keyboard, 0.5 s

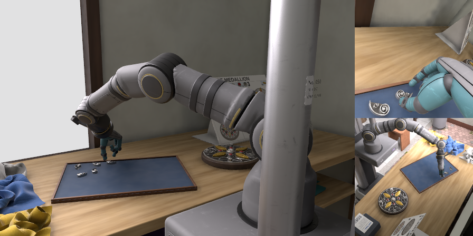R -224 334 979, -18 97 18, 62 -3 78, 14, tips 13 21 104, 13 58 105, 5 36 62. Base. Camera 373, 0 21 98, 100 0 0

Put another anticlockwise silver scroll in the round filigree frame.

> d2
